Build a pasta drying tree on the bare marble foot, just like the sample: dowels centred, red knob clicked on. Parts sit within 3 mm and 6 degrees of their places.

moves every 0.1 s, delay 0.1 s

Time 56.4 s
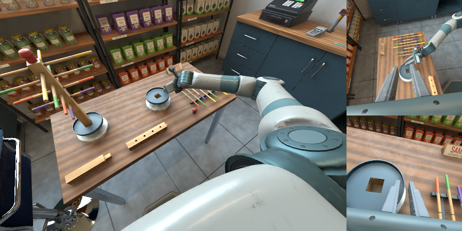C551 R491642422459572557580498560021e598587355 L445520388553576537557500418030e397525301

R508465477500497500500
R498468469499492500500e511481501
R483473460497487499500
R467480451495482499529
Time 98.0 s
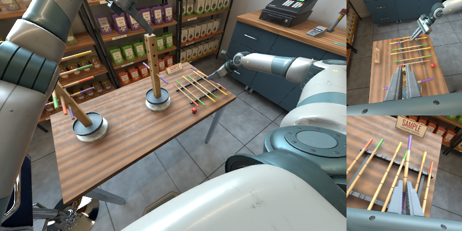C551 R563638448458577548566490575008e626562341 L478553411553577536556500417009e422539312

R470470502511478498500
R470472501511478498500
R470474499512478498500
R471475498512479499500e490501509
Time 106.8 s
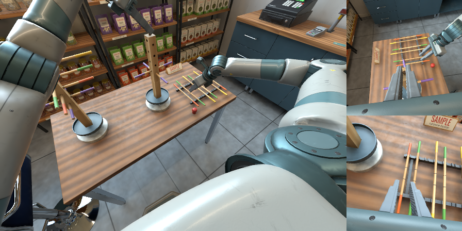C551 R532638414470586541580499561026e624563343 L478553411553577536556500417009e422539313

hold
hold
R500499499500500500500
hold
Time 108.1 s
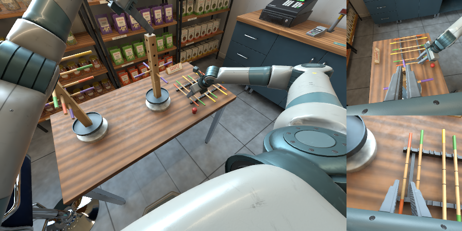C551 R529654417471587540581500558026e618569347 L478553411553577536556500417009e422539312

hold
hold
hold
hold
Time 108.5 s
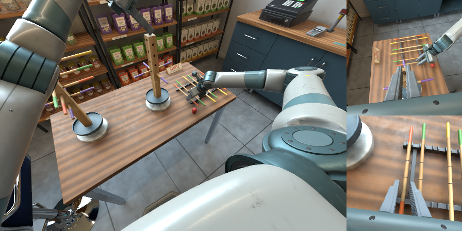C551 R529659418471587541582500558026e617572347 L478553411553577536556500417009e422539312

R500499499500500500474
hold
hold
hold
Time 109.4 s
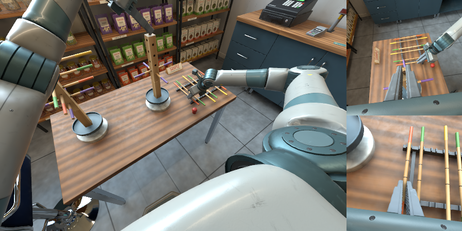C551 R529655417471587540582501558008e618570347 L478553411553577536556500417009e422539312

R492450467492500510500
R490448457489500513500
R488448449487500515500
R487447447486499516500
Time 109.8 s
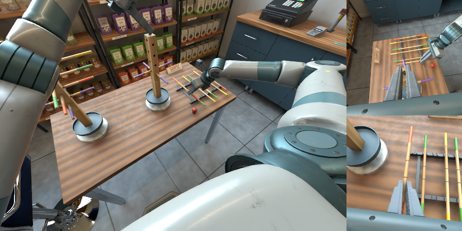C551 R527639409462586534581513557008e624564343 L478553411553577536556500417009e422539312

R485446447486499517500
R485446447486499518500
R485445447486498518500
R485446447487498518500
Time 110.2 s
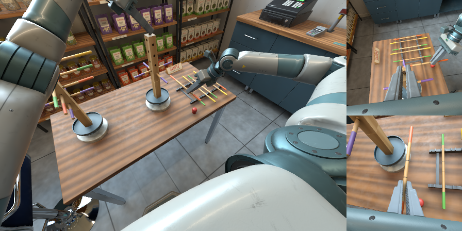C551 R522621392446582521576537553008e632557335 L478553411553577536556500417009e422539313

R484446447488497517500
R482448448490498516500
R481450451491498515500
R480458460492498513500
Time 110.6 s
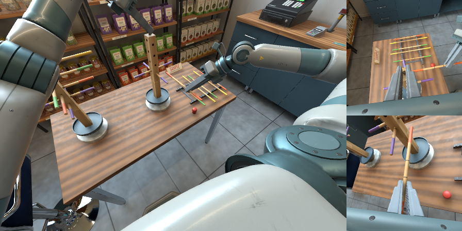C551 R517603374431572509566558548008e639551327 L478553411553577536556500417009e422539313

R480469475493498510500
R480481492495498507500
R481490507
R485496512
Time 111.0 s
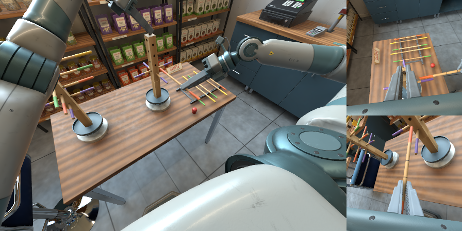C551 R511591365422563502557570544008e640549326 L478553411553577536556500417009e422539313

R490498508
hold
hold
hold
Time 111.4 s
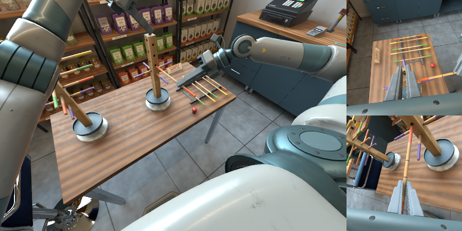C551 R507591368421562501556571543008e637552330 L478553411553577536556500417009e422539312

hold
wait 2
R500500499
hold
hold
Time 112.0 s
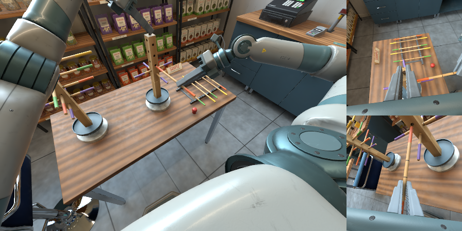C551 R507591368421562501556571543008e637552330 L478553411553577536556500417009e422539313

hold
R499498500500500500509
R498497501
R496497504
R494498506
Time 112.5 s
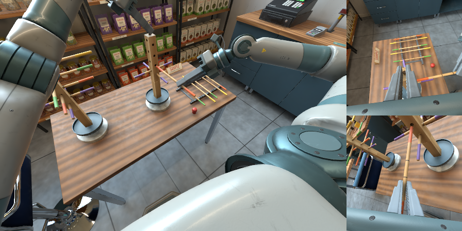C551 R507591368421562501556571543009e637552330 L478553411553577536556500417009e422539313

R492499509e491502512
R491499510
R493499507
R496499503
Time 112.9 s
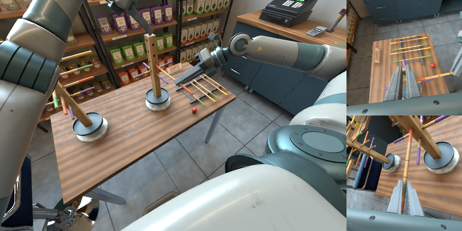C551 R505591371421561501556571543009e634553333 L478553411553577536556500417009e422539313

hold
hold
hold
R492499507
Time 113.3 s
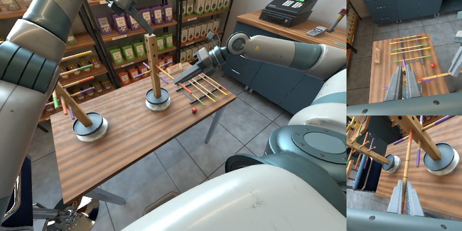C551 R504591373421562501556571543009e633553334 L478553411553577536556500417009e422539313

R485499516
R475500528
R471499535
R467499539
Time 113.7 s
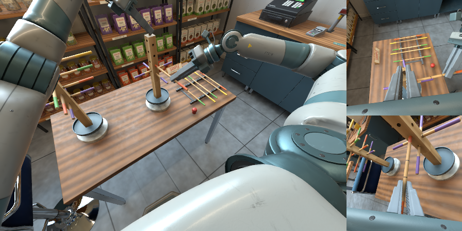C551 R499591379421561501556571543009e629555339 L478553411553577536556500417009e422539313

R467499539501501500500
R468499538
R470499537e463507527
R474498531e468504522
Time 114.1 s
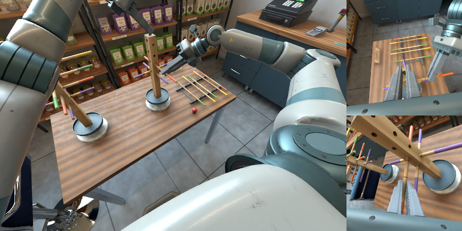C551 R488591393421561501556571543009e617559350 L478553411553577536556500417009e422539312

R480498523
R488498513
hold
hold
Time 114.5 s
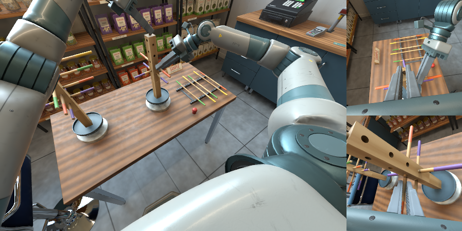C551 R482591401421562501556571543009e607560356 L478553411553577536556500417009e422539312

hold
hold
R499499499500500500517
hold
hold
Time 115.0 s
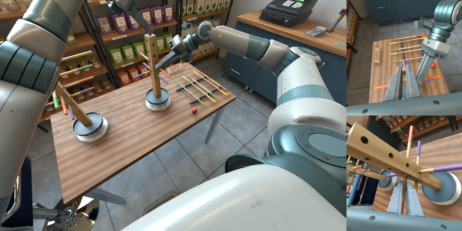C551 R482591401421561502556571543026e607560356 L478553411553577536556500417009e422539312

hold
R502497498
R509488498
R518478498
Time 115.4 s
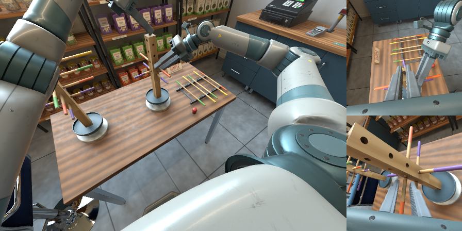C551 R482591401421561501556571543026e607560356 L478553411553577536556500417009e422539312

R527473501501500499500
R533477504503500498500
R542492512505501497500
R549508520507502495500
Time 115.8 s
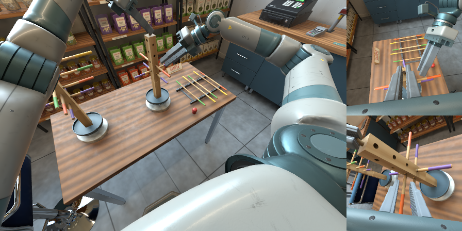C551 R491583402422562503557569545026e612557354 L478553411553577536556500417009e422539313

R555522526508502494500
R556529529508502493500
R555533531508502493500
R554534531509502492500
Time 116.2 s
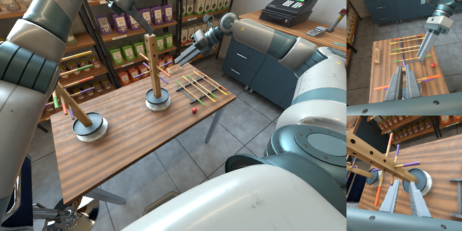C551 R509591411426567510562561549026e620557347 L478553411553577536556500417009e422539313

R554535531509502492500
R555535531510502491500
R556534531509502491500
R557533531510502490500
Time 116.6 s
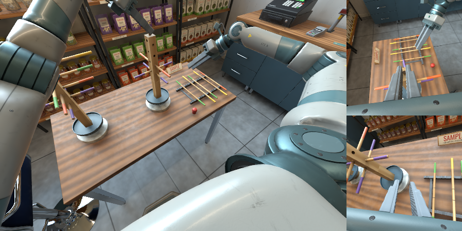C551 R528603422433572519568550554026e626557342 L478553411553577536556500417009e422539312

R557532530509502489500
R558531529510502489500
R559530529509502489500e503501497
R560529528509502489500e503499497
